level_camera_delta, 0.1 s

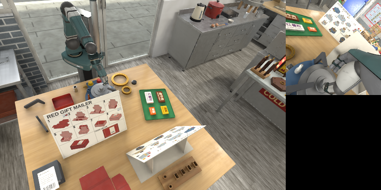R -178 836 807, 0 100 1, 58 1 -82, 40, tips 15 19 124, 23 74 125, 7 75 125. Base. Camera 1007, 10 76 64, 99 -13 0

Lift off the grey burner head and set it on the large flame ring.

R490500485499503500501t500499500i500500500m500500500 B500500500
